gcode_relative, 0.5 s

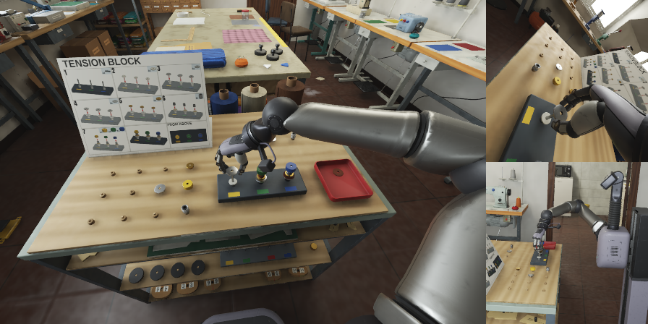R 454 -21 95, 1 2 -100, 41 91 2, 26, tips 13 19 104, 20 58 106, 5 58 105, -9 35 47. Base. Head -7 47. Camera 130 -11 471, 68 -8 -73, -12 -99 0

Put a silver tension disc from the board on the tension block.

G91 G1 X-0.5 Y0.1 Z-4.3 A0.0 B0.0 C0.0 S10.8
